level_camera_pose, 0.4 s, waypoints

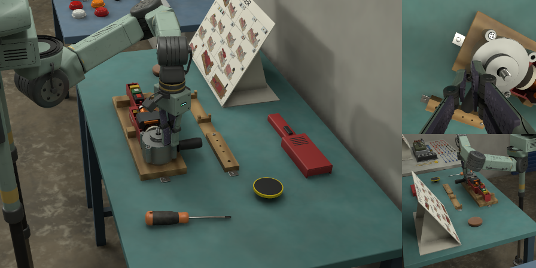R -48 872 1301, 0 100 0, -67 0 74, 8. Base. Camera 974, 2 55 83, 100 -3 0
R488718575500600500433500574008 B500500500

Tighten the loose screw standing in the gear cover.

R489718575500600500403500523023
